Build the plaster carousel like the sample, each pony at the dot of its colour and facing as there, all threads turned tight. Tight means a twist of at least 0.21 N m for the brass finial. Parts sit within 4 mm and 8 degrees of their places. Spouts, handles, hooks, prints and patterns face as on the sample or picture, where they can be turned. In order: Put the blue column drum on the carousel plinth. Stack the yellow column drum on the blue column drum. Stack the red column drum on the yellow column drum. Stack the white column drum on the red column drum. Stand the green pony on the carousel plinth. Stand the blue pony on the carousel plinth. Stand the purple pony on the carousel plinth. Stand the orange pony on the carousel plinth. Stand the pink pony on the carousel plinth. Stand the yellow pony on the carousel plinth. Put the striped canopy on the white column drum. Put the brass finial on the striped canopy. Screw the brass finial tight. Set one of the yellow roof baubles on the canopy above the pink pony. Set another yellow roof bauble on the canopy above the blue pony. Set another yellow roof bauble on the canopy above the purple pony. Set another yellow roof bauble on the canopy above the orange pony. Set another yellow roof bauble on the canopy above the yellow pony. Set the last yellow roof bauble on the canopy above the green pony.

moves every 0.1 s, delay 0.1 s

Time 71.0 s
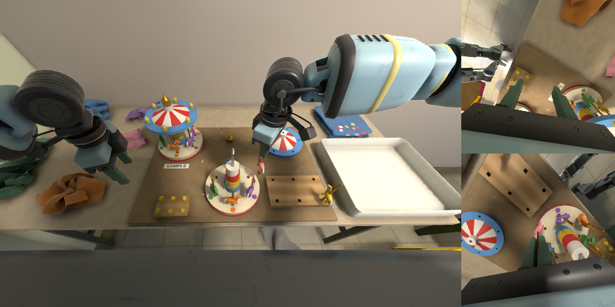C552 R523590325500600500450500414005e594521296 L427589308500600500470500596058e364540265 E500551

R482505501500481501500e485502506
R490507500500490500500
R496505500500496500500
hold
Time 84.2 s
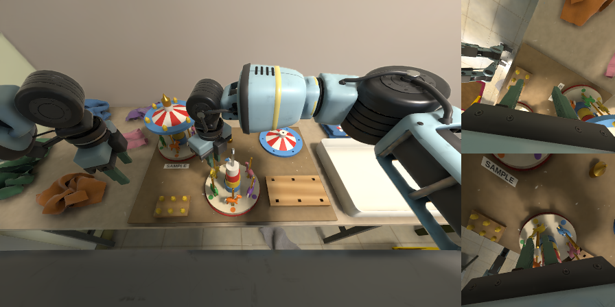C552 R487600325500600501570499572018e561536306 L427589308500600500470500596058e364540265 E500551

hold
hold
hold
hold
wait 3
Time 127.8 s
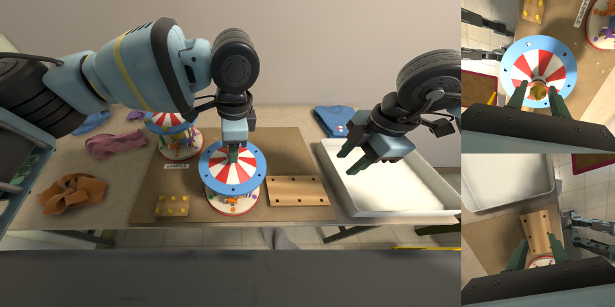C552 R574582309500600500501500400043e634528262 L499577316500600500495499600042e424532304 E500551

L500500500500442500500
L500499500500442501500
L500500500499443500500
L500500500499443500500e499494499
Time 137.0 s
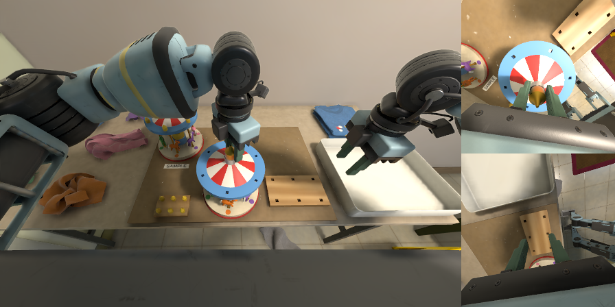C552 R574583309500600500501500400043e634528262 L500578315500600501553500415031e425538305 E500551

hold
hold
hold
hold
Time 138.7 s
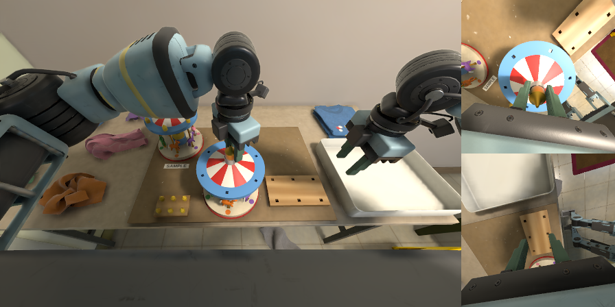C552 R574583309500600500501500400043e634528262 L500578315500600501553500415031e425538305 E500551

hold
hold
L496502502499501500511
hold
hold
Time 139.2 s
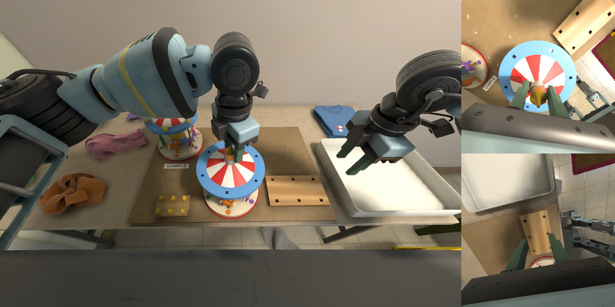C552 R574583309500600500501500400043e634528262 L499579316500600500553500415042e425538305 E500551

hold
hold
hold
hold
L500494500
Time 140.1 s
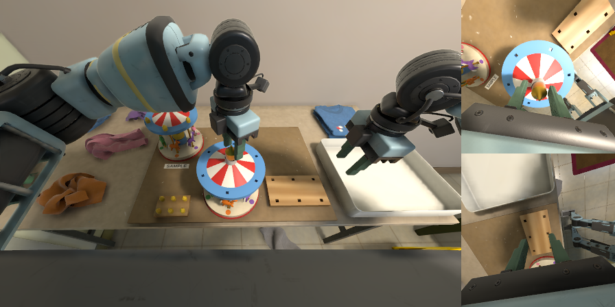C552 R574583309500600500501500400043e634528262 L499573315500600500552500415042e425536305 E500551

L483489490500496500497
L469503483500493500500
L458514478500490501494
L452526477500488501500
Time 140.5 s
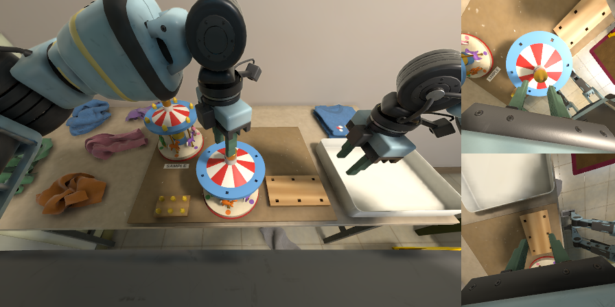C552 R574583309500600500501500400043e634528262 L492568311500600500557500418039e417531303 E500551

L453535480500487500497e451519483
L457544486499486500500e453522480
L463550492499486500497
L470555498500486500500
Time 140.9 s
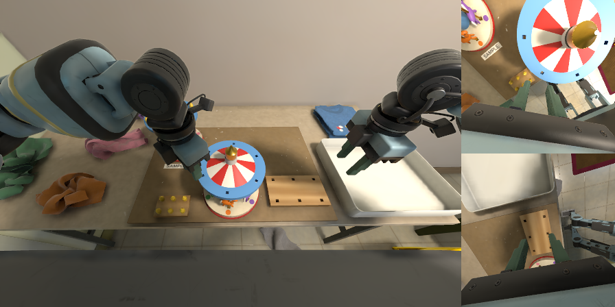C552 R574582309500600500501500400043e634528262 L472583302500600500572500430032e397539296 E500551

L476558503500487500500
L482554506500489500500
L486548507500491501500
L491535505500494501500
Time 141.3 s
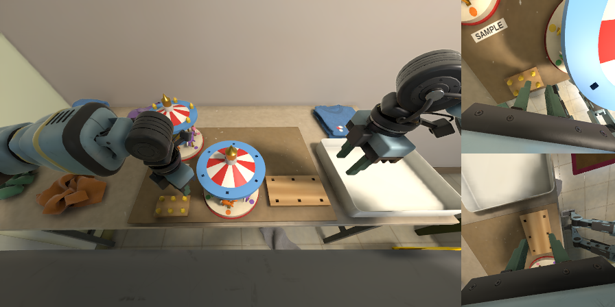C552 R574583309500600500501500400043e634528262 L461607303500600500584500445029e386553288 E500551

L495522502500497500497
L498510501
hold
hold
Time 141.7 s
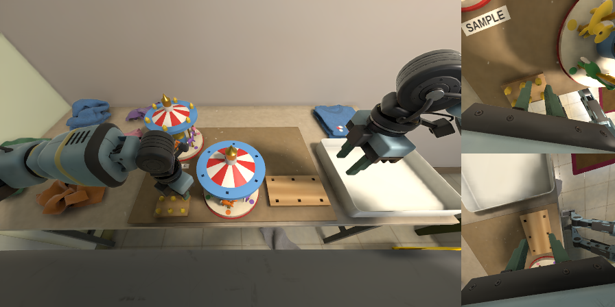C552 R574583309500600500501500400043e634528262 L459618304500600500587500450026e384558286 E500551

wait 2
L501508499
L501516498e501504500
L500519499
L500517500500499500474
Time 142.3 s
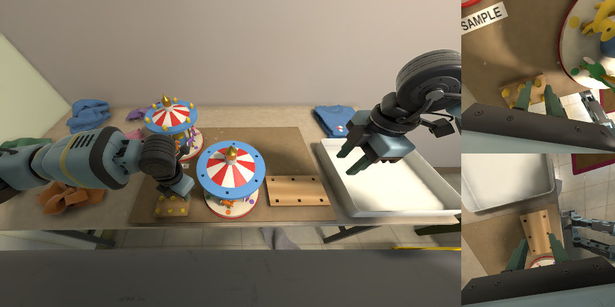C552 R574583309500600500501500400043e634528262 L459621304500600500587500450026e385559286 E500551

L500511500
L500504500500500500500
hold
L500501500
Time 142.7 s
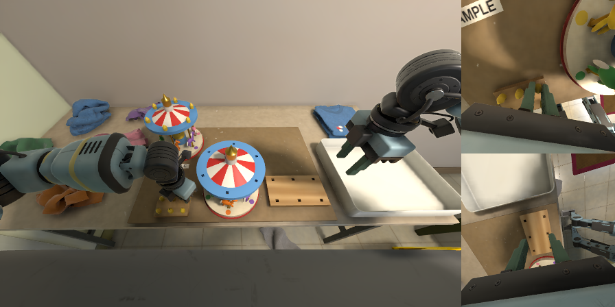C552 R574583309500600500501500400043e634528262 L459626304500600500587500451013e385561286 E500551

L500497500
L500493500
L499487500
L500483500
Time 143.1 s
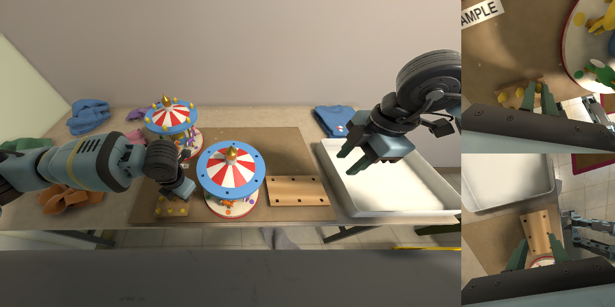C552 R574583309500600500501500400043e634528262 L459624304500600500587500451013e385560286 E500551

L501477497500501500500
L502471493500502500500
L504461486500503500500
L507453480500504500500
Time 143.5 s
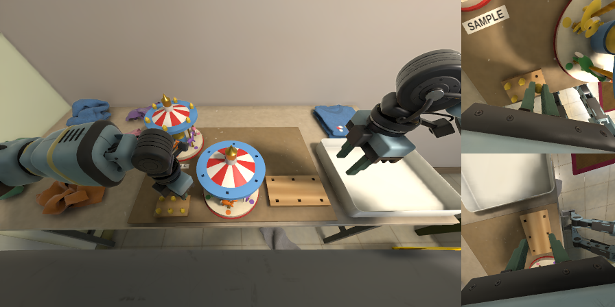C552 R574583309500600500501500400043e634528262 L459612302500600500586500449013e384556286 E500551

L513450479500505500500
L520451481499506500500e521472517
L531456487499506501500
L541463493499507501500
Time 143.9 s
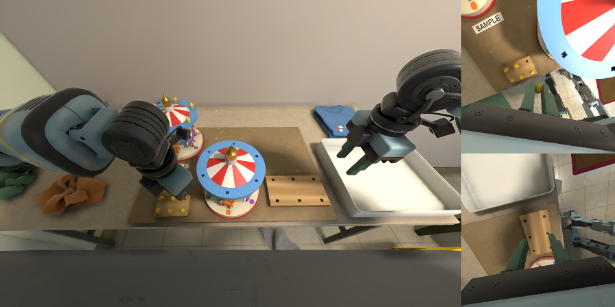C552 R574582309500600500501500400043e634528262 L467591293500600500582500443013e388546291 E500551

L549474501499507500500
L554485508500506499500
L556493513500505499500e555492517
L556498516500505499500e554494512
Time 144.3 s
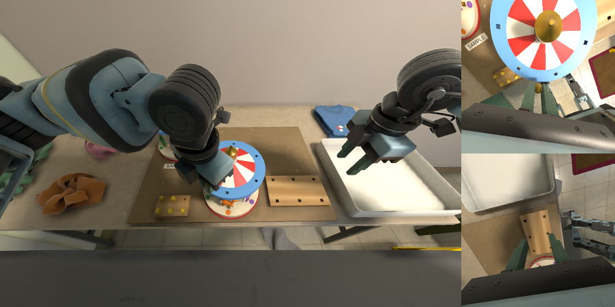C552 R574582309500600500501500400043e634528262 L488581294500600500576500435013e410538301 E500551

L555500520501505499500
L552501524501505499500
L544501532501506499500
L535501538501506499500
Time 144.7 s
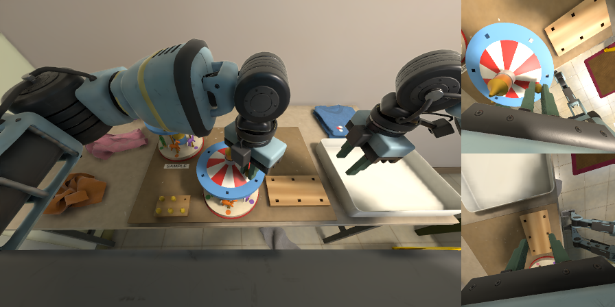C552 R574583309500600500501500400043e634528262 L511581304500600499571500429013e433537306 E500551

L518501540501505499500
L503502537501504500500
L496505527
L496508514500501500500
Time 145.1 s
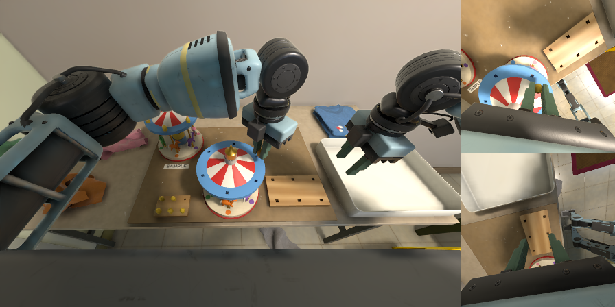C552 R574583309500600500501500400043e634528262 L517581319500600500566500425013e443537305 E500551

L498506505
hold
L500501501
hold
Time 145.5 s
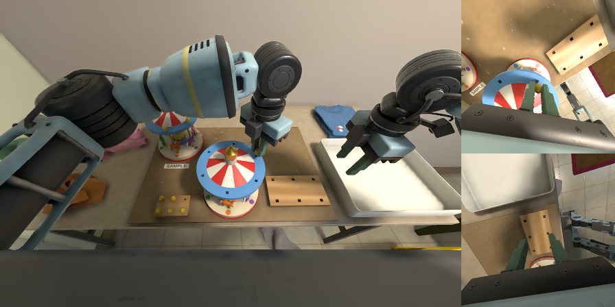C552 R574583309500600500501500400043e634528262 L517583321500600500565500424013e442538305 E500551

hold
L500502501501500500500
L499505502
L499507501e498500500
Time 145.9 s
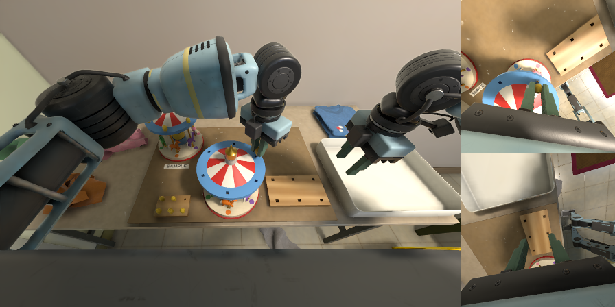C552 R574583309500600500501500400043e634528262 L517584322500600500565501424013e443539305 E500551

L500508501
L500509500
L500510500
L500506500
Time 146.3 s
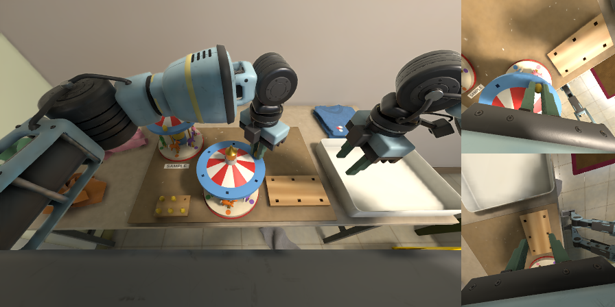C552 R574583309500600500501500400043e634528262 L516588322500600500565501424013e442540305 E500551

hold
hold
L500502500500500500513
hold
hold
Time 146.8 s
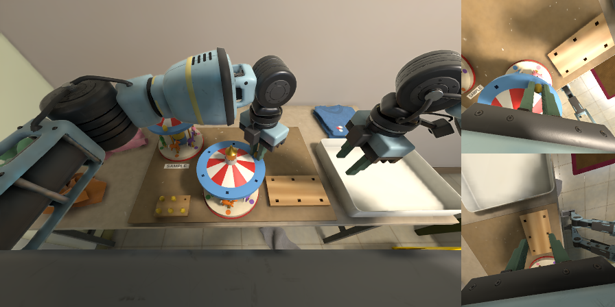C552 R574583309500600500501500400043e634528262 L517589322500600501565501424023e442541306 E500551

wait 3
L499498501
L499494501
L500487500
L499482498
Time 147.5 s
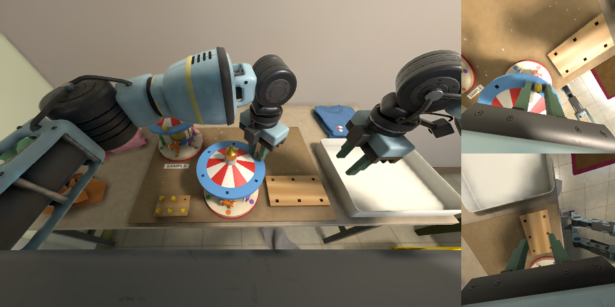C552 R574583309500600500501500400043e634528262 L516588322500600501565501424026e442540305 E500551

L497480491500498500500
L492481482500496500500
L485485468499492500500e481490500
L477488458499489500500
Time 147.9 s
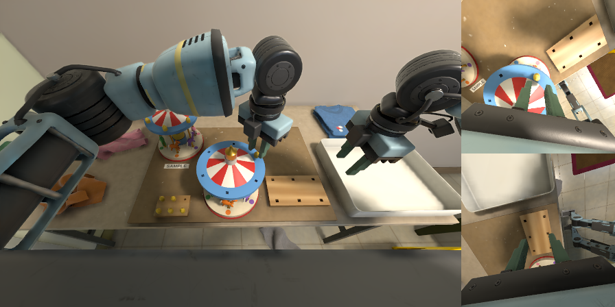C552 R574583309500600500501500400043e634528262 L515580318500600501567501426026e440536305 E500551

L469491454500487501500
L463493455500487501500
L457495460499486500500
L452497465499486500500
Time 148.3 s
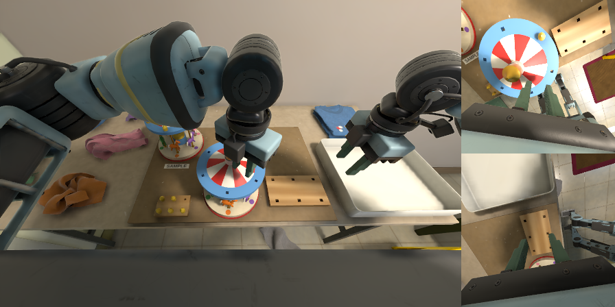C552 R574583309500600500501500400043e634528262 L505576302500600501578501437026e427534305 E500551

L449500470499486500500e452499489
L448505475499486501500e449499485
L449517482499485501500
L452529490499483500500
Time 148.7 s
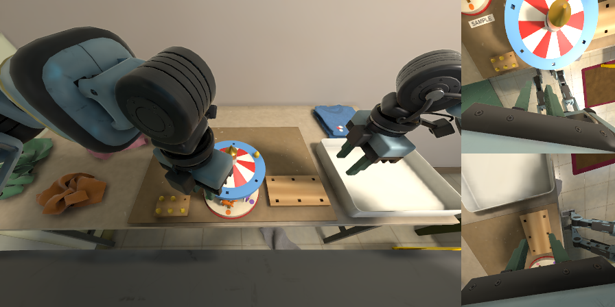C552 R574583309500600500501500400043e634528262 L482575286500600501590500457026e407533300 E500551

L461541500499483500500
L471548509499484501500
L481552515499485501500
L486552518500487500500
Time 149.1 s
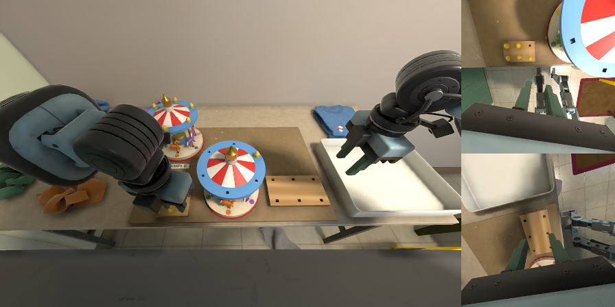C552 R574583309500600500501500400043e634528262 L465592285500600500598500480026e389544291 E500551

L490548517501489500500e489523489
L492542515501491500500
L496529511500494500500
L498518505500497500500
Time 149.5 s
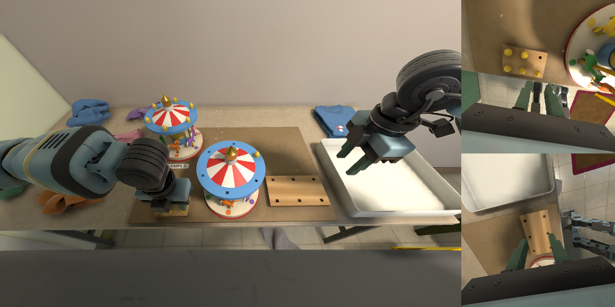C552 R574583309500600500501500400043e634528262 L460610292500600500600500496026e383555286 E500551

L500508502
hold
L500500500
L500500500
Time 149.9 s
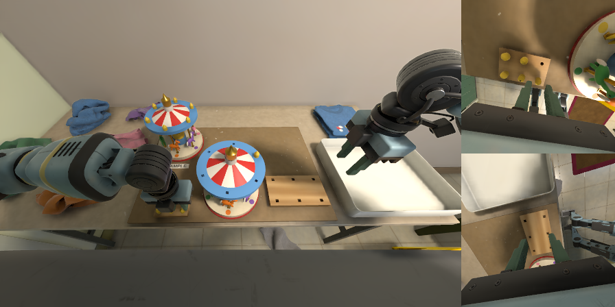C552 R574582309500600500501500400043e634528262 L459617294500600500600500500026e383558285 E500551

L500501500
L500508500
L500516500
L500520500
L501518500
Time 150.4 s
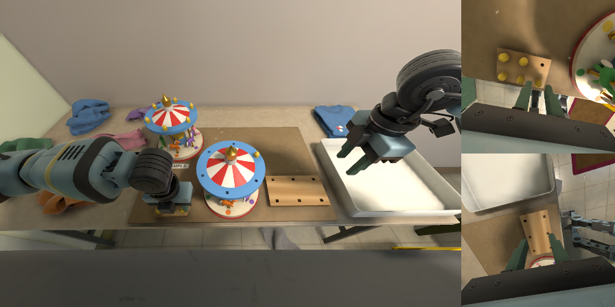C552 R574583309500600500501500400043e634528262 L459621294500600500600500500026e383560285 E500551

L500511500
L500504500
hold
L500501500500500500474
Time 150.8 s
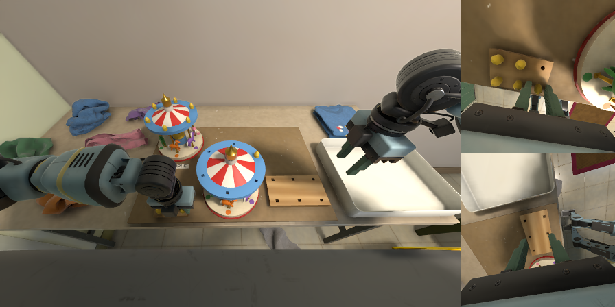C552 R574583309500600500501500400043e634528262 L459626294500600500600500500026e383562284 E500551

hold
hold
hold
L501500500
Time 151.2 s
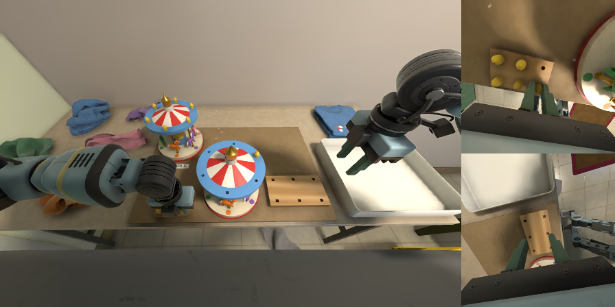C552 R574583309500600500501500400043e634528262 L459626294500600500600500500013e384562284 E500551

L501496500
L500492500
L500487500
L499483500
L497478503
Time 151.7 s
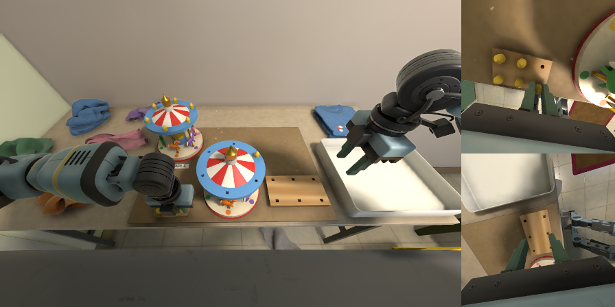C552 R574583309500600500501500400043e634528262 L459623294500600500600500500013e383561284 E500551

L495472506
L490462511
L487454515e489471496
L489451520e494469499
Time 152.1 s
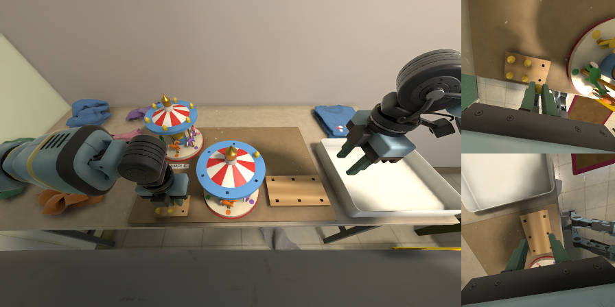C552 R574583309500600500501500400043e634528262 L457610296500600500600500500013e381554284 E500551

L495451524
L507455528
L520462531
L534474531
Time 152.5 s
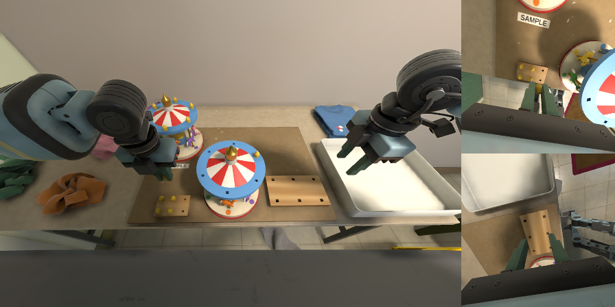C552 R574582309500600500501500400043e634528262 L455589306500600500600500501013e382542286 E500551

L543484530
L548492528e547492526
L550497527e550493523
L551500526e551495519
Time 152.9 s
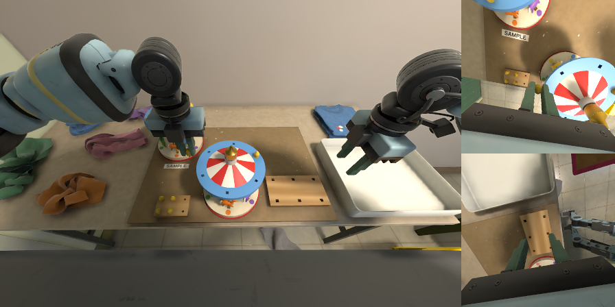C552 R574582309500600500501500400043e634528262 L472581319500600499600500500013e400538297 E500551

L550501526
L545502524
L537504519
L524506513
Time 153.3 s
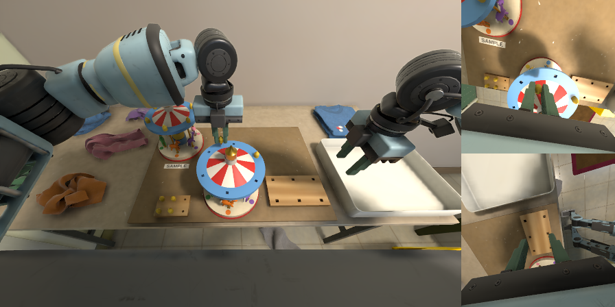C552 R574583309500600500501500400043e634528262 L493581331500600499600500500013e422536304 E500551

L513508507
L505506503
hold
hold
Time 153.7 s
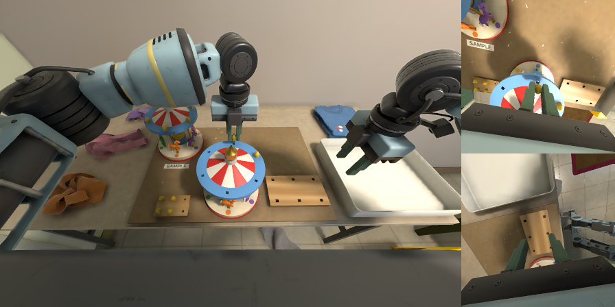C552 R574583309500600500501500400043e634528262 L500583334500600500600500500013e430538305 E500551

L499503500
L499506500499500501500
L500508500
L500508499
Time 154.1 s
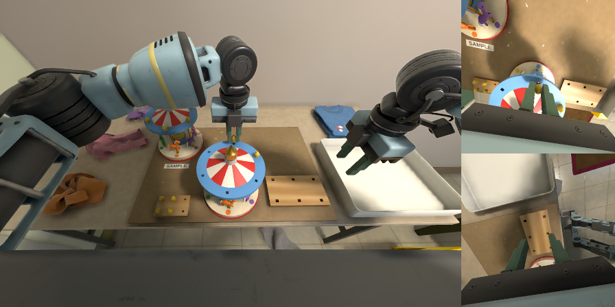C552 R574583309500600500501500400043e634528262 L500584334500600500600500500013e430538305 E500551

L500510500
L500510500
L500507500
L500502500
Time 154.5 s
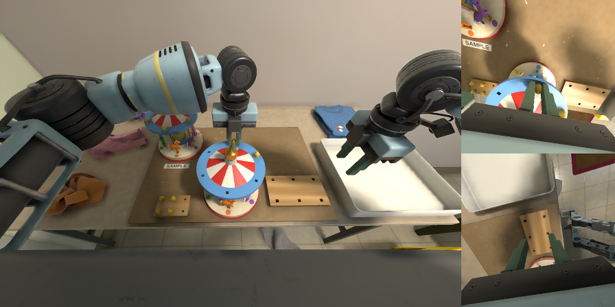C552 R574583309500600500501500400043e634528262 L500588334499600499600501500014e430541306 E500551

hold
hold
L500502500500500500513
hold
hold
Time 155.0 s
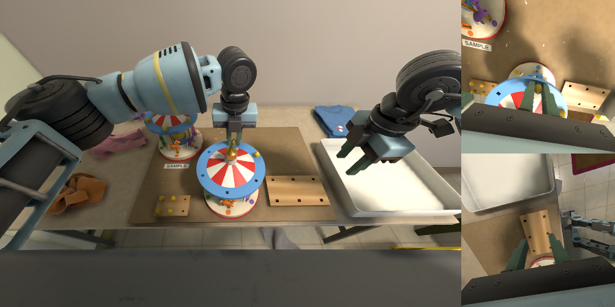C552 R574583309500600500501500400043e634528262 L500588334499600500600501500022e430541306 E500551

hold
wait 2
L498499500
L498495500
L500487500
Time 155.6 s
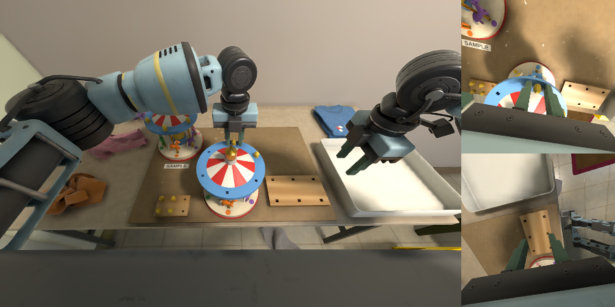C552 R574583309500600500501500400043e634528262 L500588334499600500600501500027e430541306 E500551

L501482500
L500482500
L499486500500499500500e498489499
L493492497500497500500
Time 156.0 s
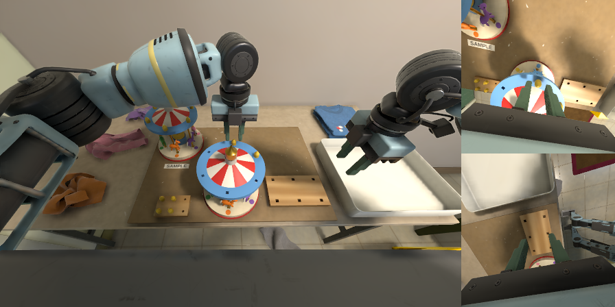C552 R574583309500600500501500400043e634528262 L500583334499600500600501500027e430538305 E500551

L486497492500495500500
L475500485500492500500
L464501479500489500500
L455501474499486500500
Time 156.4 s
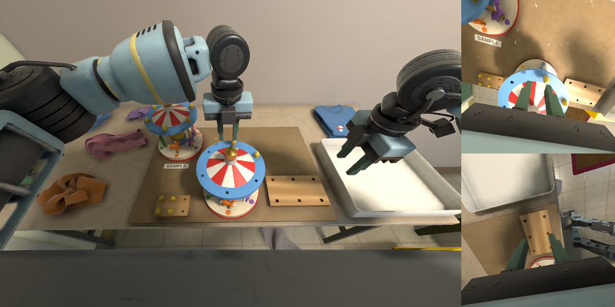C552 R574583309500600500501500400043e634528262 L494580331499600500600501508027e423536304 E500551

L451503471499484500500e447503484
L451511471500482500500e447505480
L453521472500481500500e450510477
L457532475499481500500
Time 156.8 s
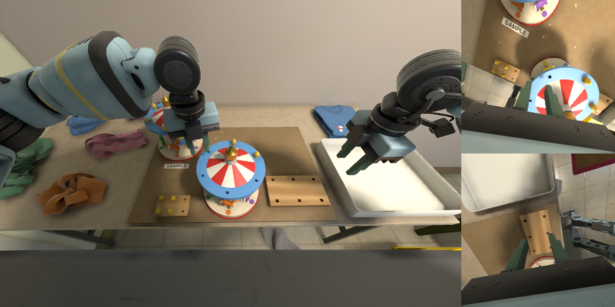C552 R574582309500600500501500400043e634528262 L474582319500600500595500531027e401538298 E500551

L462539478499481500500
L468545481500482501500
L473548483500483501500
L479546486500485500500
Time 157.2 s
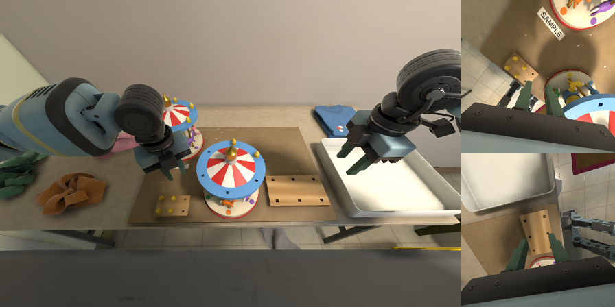C552 R574582309500600500501500400043e634528262 L459595310501600500584499554027e384546287 E500551

L483540490500488500500
L489529494500492500500e492510490
L495518497500496500500
L499508499
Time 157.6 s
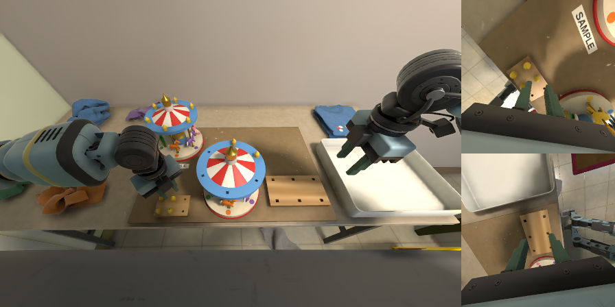C552 R574582309500600500501500400043e634528262 L450615304500600500571500570027e377554280 E500551

hold
hold
L499508500
L499516500
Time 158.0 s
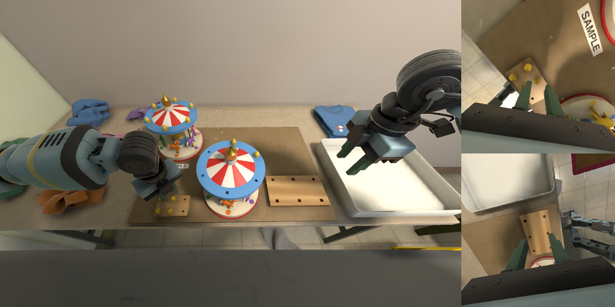C552 R574583309500600500501500400043e634528262 L450617304500600500570500571027e377555280 E500551

L500520500
L500518500500500500474
L500511499
L500503500
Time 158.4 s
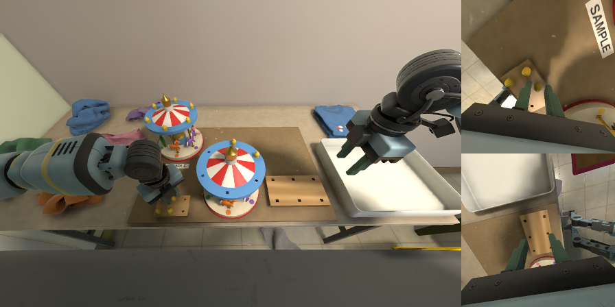C552 R574583309500600500501500400043e634528262 L449625304500600500570500571026e377558279 E500551

hold
hold
L500496500
L500491500
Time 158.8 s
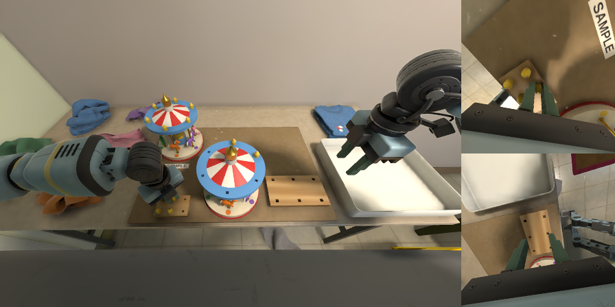C552 R574583309500600500501500400043e634528262 L449626304500600500570500571014e377559279 E500551

L500487500
L501484500
L505477499
L512469497
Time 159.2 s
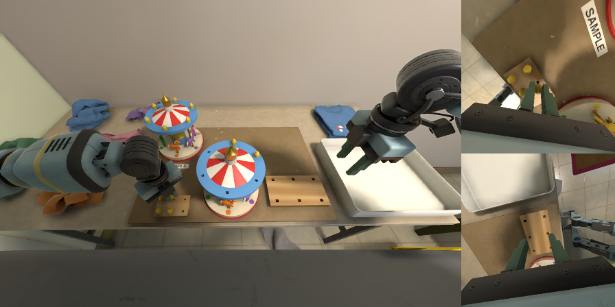C552 R574583309500600500501500400043e634528262 L450619304500600500570500571014e377557280 E500551

L522460494e514481517
L530453491
L534450489
L535451489
